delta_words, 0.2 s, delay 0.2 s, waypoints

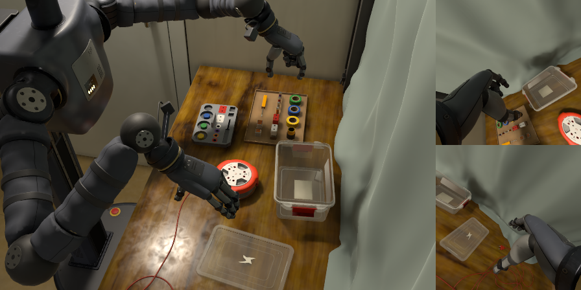R -51 740 561, 0 100 0, 98 0 -19, 96, tips 15 -12 123, 21 106 124, 4 106 125, -13 107 122, -28 104 102. L 159 730 973, 1 100 0, -98 1 19, 43, tips 15 -6 125, 15 -83 126, 6 -43 74, -10 -40 66, -21 -39 60. Base. Camera 1123, -3 72 70, 100 4 0

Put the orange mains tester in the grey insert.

R away 1 tipaway 0 L left 4 down 67 away 73 tipaway 0 close 21t500483500i500513500m500499500r499500500l500500500 B500500500
